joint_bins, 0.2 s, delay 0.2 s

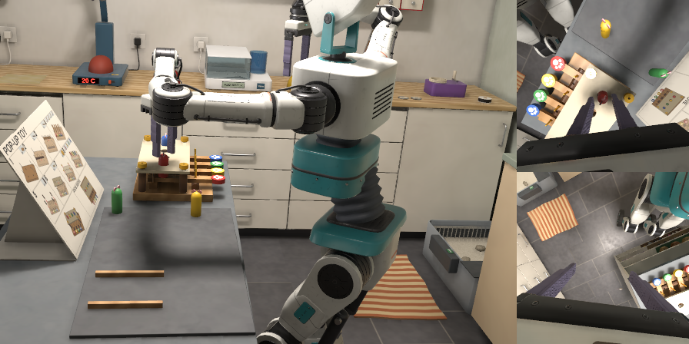R joints -9 118 35 107 -56 103 -148, 346 -372 312, 0 0 -100, 0 100 0, 128. L joints 90 39 -81 94 -89 99 -140, 489 186 136, 0 0 -100, 26 97 0, 42. Torso joints 339. Base. Camera -463 1535 693, 41 -84 -35, -89 -46 7

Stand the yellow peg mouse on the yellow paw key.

128 128 128 128 128 128 128 255 128 145 131 153 133 129 183 83 128 128 128 128
